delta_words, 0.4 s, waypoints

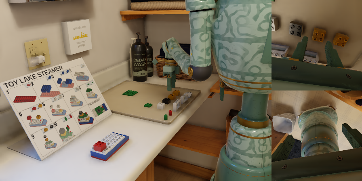R 476 508 1261, 0 100 0, 99 0 12, 110. L 164 449 1290, 0 100 0, 49 0 87, 40. Base. Camera 522, -2 34 94, 100 5 0

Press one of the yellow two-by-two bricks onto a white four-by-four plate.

R near 1 L right 2 down 3 away 5 tipaway 0 B500500500
